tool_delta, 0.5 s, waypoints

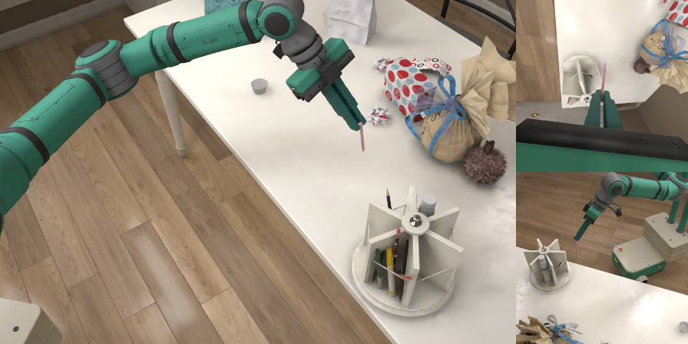R 150 758 783, 53 83 -19, 73 -32 60, 7. Camera 1099, -5 75 65, 100 7 0

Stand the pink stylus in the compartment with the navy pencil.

R400515565510492460493
